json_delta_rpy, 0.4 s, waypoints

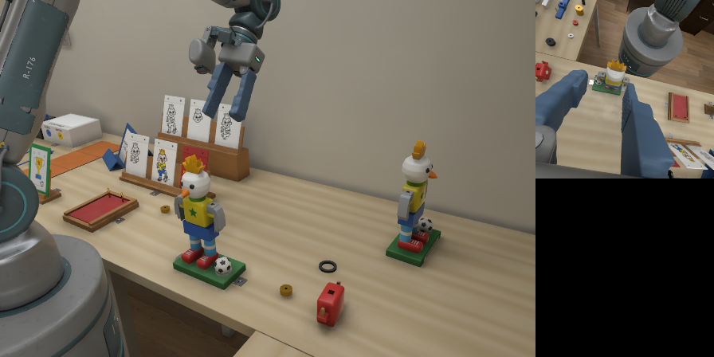R 426 130 1082, -54 -33 -77, -56 83 3, 56. Camera 258 -709 1329, 29 86 -43, 94 -33 -3

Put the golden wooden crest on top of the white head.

{"done": true}
